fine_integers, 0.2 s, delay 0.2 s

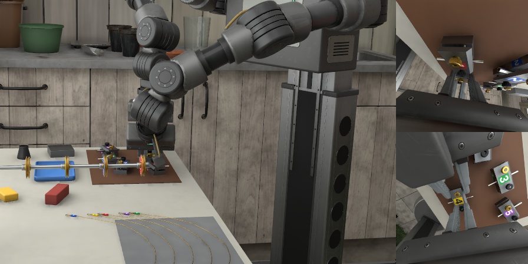R 523 -35 30, 0 0 -100, 75 -66 0, 11. L 552 1 21, -45 -56 -69, 78 -63 0, 30. Base. Camera 1544 1212 443, -67 -71 -22, -73 68 4
52326,-3462,3049,28633,12847,-42,1073,55167,88,2113,23550,11304,-10068,2957,0,0,0

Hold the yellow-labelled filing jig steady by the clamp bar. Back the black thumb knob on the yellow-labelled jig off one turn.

52354,-3467,3033,20070,24167,-55,0,55157,57,2090,23549,11316,-10051,0,3,0,3
